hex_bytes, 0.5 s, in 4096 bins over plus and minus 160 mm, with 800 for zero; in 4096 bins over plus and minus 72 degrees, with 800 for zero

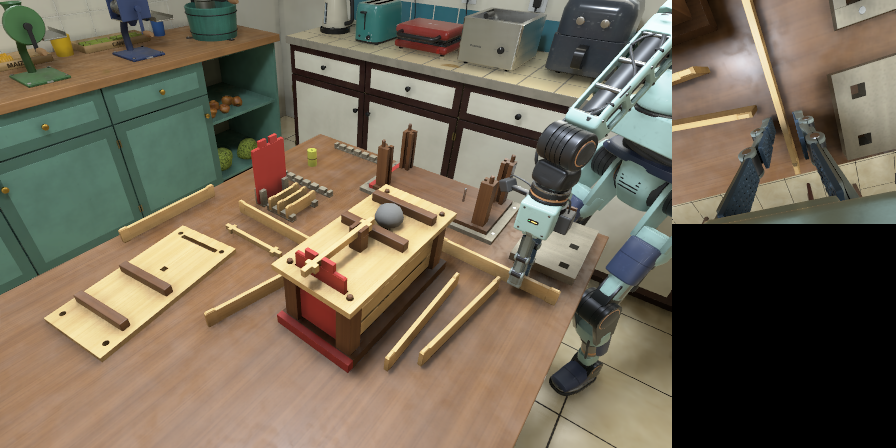R 377 584 621, 0 100 -1, 66 1 75, 30. Base. Camera 625, 0 60 80, 100 0 0

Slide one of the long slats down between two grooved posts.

7FD7F884A800800800FFF800800800
